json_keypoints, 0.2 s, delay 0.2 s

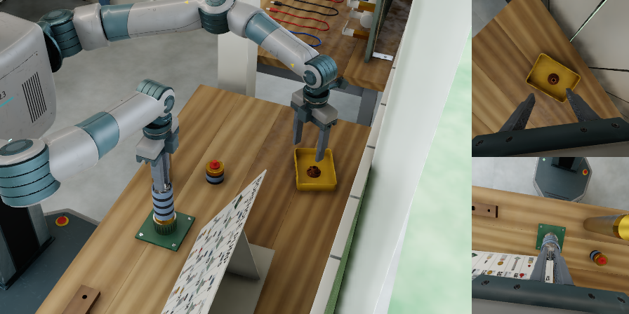R 522 22 177, 0 0 -100, -11 99 0, 16. L 767 384 105, 0 0 -100, 92 -40 0, 79. Base. Camera 1119 -796 1221, -32 65 -69, 89 46 2
{"right": {"points": [522.2, 21.7, 297.2, 524.0, 4.0, 177.2, 519.9, 39.3, 177.2]}, "left": {"points": [767.0, 384.2, 225.0, 812.3, 364.2, 105.1, 721.8, 403.9, 105.0]}, "base": [0.0, 0.0, 0.000]}

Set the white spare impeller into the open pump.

{"right": {"points": [522.1, 21.5, 295.0, 523.2, 11.6, 175.0, 520.8, 31.9, 175.0]}, "left": {"points": [671.8, 324.5, 225.2, 716.6, 304.2, 105.1, 626.1, 343.9, 105.3]}, "base": [0.1, -0.1, 0.000]}
